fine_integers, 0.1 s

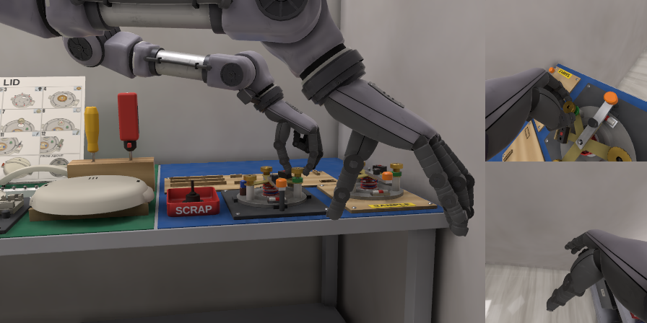R 623 -8 113, 0 0 -100, 100 0 0, 96, tips 15 -12 123, 26 105 124, 5 106 125, -16 106 122, -40 102 103. L 433 451 69, 0 2 -100, -100 -8 0, 18, tips 15 -29 124, 22 -63 126, 5 -60 125, -12 -42 56, -28 -40 51. Base. Camera 627 -523 253, -30 94 -17, 95 30 -1
62283,-773,11327,-22208,-22215,-13,9600,1501,-1204,12307,2592,10542,12444,500,10633,12532,-1610,10618,12174,-3972,10202,10319,43319,45087,6861,-23036,21171,144,1815,1452,-2867,12391,2190,-6346,12589,500,-6017,12527,-1172,-4231,5588,-2773,-4008,5080,0,0,0

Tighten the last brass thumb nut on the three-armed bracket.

62242,-835,11301,-22213,-22216,1,9600,1499,-1201,12307,2592,10539,12445,500,10631,12533,-1610,10615,12175,-3972,10200,10320,43151,44947,6773,-18229,25624,67,342,1539,-3974,12102,2087,-5313,12307,500,-5454,12288,-1165,-4268,5550,-2738,-3963,5113,-10,-4,2
